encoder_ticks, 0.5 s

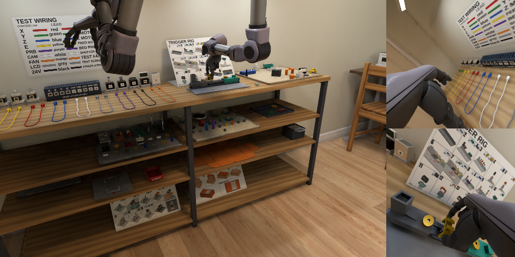R joints -4 5 99 -11 -62 28, 460 -337 919, 0 1 -100, 92 -40 0, 21, tips 14 22 124, 23 70 125, 5 45 63, -12 43 56, -28 40 51. L joints 10 16 130 155 106 -143, 472 334 1141, 12 23 -97, -62 -74 -25, 96, tips 15 12 123, 26 -105 124, 5 -106 125, -16 -106 122, -40 -102 103. Torso joints 701. Base. Camera -711 622 1236, 75 -52 -39, -59 -81 -5
2006,2103,3172,1920,1348,2366,21,14,22,124,23,70,125,5,45,63,-12,43,56,-28,40,51,2164,2235,3529,3812,3255,416,96,15,12,123,26,-105,124,5,-106,125,-16,-106,122,-40,-102,103,701,0,0,2048

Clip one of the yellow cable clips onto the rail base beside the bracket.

2001,2076,3154,1847,1371,2387,6,20,50,115,21,41,114,5,45,63,-12,42,56,-28,40,51,2164,2235,3529,3812,3255,416,96,15,12,123,26,-105,124,5,-106,125,-16,-106,122,-40,-102,103,701,0,0,2048
